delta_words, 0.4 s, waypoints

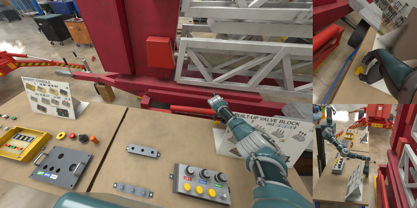R 468 675 423, 0 100 2, 98 1 -22, 37, tips 15 21 124, 24 72 125, 6 73 125, -10 41 66, -21 39 60. Base. Camera 732, 0 76 65, 100 0 0

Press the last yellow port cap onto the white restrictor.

R left 1 down 25 near 1 close 1t500500500i500500500m500499500r500500500l500500500 B500500500
